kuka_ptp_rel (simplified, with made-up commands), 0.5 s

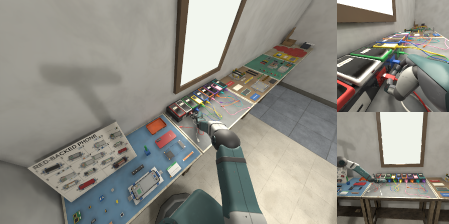R joints -48 76 66 -20 60, 558 602 20, -4 73 -68, 100 7 2, 4, tips 21 33 108, 18 57 110, 7 45 63. Torso joints 698. Base. Head 52 50. Camera -13 234 825, 40 51 -77, 79 -62 0

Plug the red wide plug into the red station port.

PTP_REL {A1 0.26, A2 -0.60, A3 0.83, A4 0.30, A5 -4.17}
GRIP(0.0)
SET_thumb({thumb_x -1.5, thumb_y -0.7, thumb_z 1.1})
SET_base({forward 0.0, left 0.0, turn_left 0.05})
